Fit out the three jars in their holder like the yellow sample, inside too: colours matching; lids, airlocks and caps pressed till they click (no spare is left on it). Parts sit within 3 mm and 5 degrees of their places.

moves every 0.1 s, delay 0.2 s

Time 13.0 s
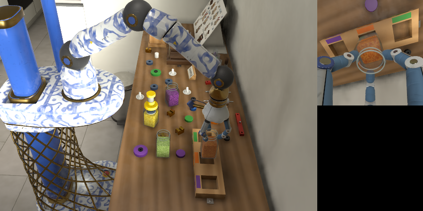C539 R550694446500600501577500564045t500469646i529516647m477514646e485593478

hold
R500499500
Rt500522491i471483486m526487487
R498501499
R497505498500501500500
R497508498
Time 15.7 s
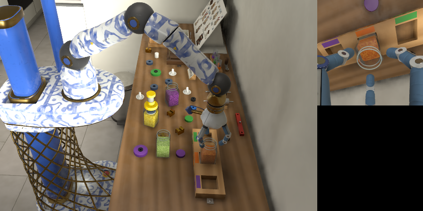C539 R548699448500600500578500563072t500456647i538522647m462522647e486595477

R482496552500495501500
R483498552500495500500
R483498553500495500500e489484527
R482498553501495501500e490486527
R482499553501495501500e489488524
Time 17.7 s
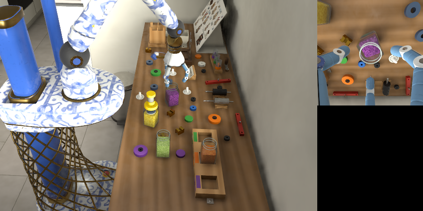C539 R519696540500600500555501583084t500450647i543525647m457525647e468574520

R500505500t500505500i496497500m504497500
R501510500501500499500t500505500
R501514500t500505500i496497500m504498500
R501515500500500500500t500505500i496498500m504498500
R500514500t500505500i495498500m504498500
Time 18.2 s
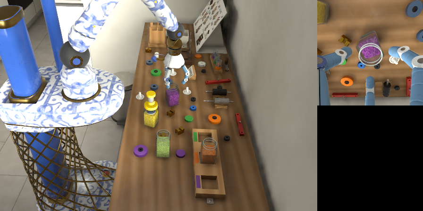C539 R519700541500600500555499583074t500456647i539522647m461523647e470575521

R500512500t500505500i495498500m504497500
R500507500t500505500i495497500m505497500
Rt500505500i495497500m505497500
Rt500505500i495497500m505497500
Rt500505500i495497500m505497500
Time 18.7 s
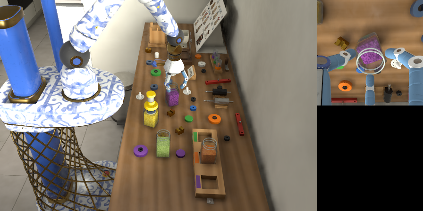C539 R519705541500600500555500583059t500464647i533519647m467519647e473578522

Rt500505500i495497500m505497500
Rt500502500i499499500m505497500
Rt500499500m505497500
Rt500499500m505497500
Rt500505499i494497498m505498498
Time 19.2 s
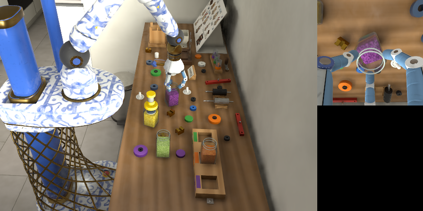C539 R519705541500600500555500583049t500468647i530518647m473515647e473578522

Rt500515496i482491494m513493494
Rt500522492i473485488m522487488
Rt500523490i470483485m526485486
R500498500
R500488500
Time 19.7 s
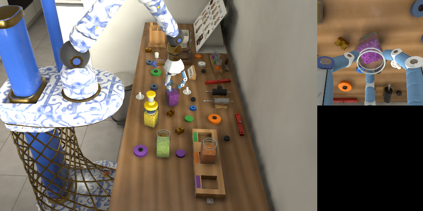C539 R519705541500600500555500583045t500470647i529517647m476514646e473578522

R501477497t500521491
R503468485500501500500
R507464471500503500500
R510468459500504500500
R511475453500505500500
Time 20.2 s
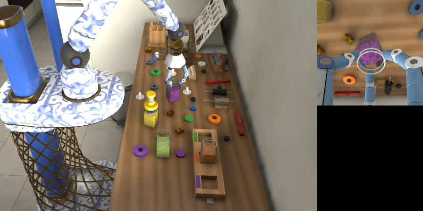C539 R520695536500600500556500583045t500470646i529517647m476514646e469574519

R512481451500505501500
R513483449500505501500
R513485448499505500500
R513486448499505499500
R513487449500505500500
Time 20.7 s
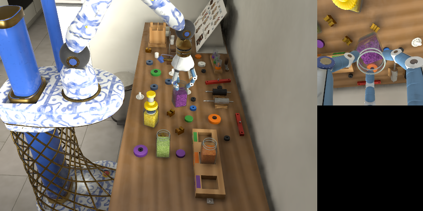C539 R526683510500600501563499577045t500470646i529517647m476514646e463569507

R513487449500505500500
R513487448499505500500
R512487449499505500500
R513487449500505500500
R513487448500505500500
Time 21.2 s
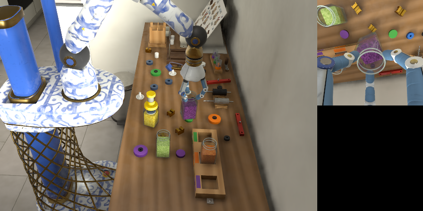C539 R533677482500600501570500571045t500470646i529517647m476514646e465570498

R513488448499505500500i472482485m527486486e512511485
R513489448499505499500
R513493448499505499500
R513497447499505500500
R513499447500505500500
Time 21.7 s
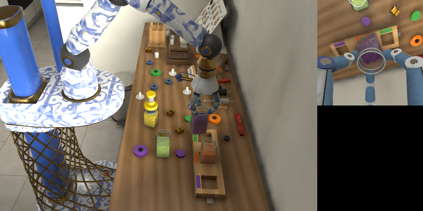C539 R540671454500600501577500564045t500470646i529517647m476514646e471576488

R513502449500505499500
R511514454499504499500
R510527461499504500500
R508538469499503500500
R506543476499502499500
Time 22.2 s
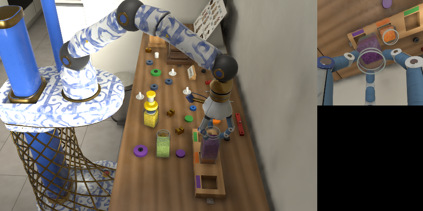C539 R546677425499600501583500557045t500470646i529517647m476514646e482594470

R504538485500502499500
R503528492
R501514498
R500503500499500499500
hold
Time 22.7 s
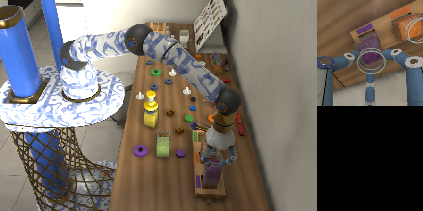C539 R548694417500600501584500554045t500470646i529517647m476514646e487607464

hold
R498504500
R497510500
R498514500
R499516500
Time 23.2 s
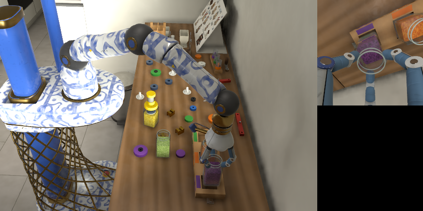C539 R547697417500600500584500554045t500470646i529517647m476514646e487606464

R499516500
R500513500
R500507500
R500502500
hold
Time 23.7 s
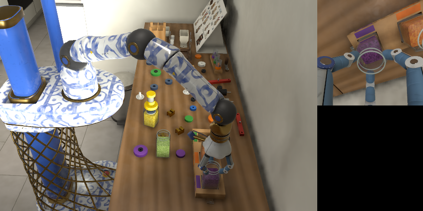C539 R547704417500600500584500554045t500470646i529517647m476514646e488610463

hold
R500501501t500511496i485491494m514492494
Rt500501500i499500500m501500500
Rt500499500i501500500m499501500
Rt500499500i501501500m499501500
R500500500t500499500i501501500m499501500
R500497500t500498500i502501500m498501500
R500488501t500492500i506504500m490506500
R497480503t500486500i510506500m486508500
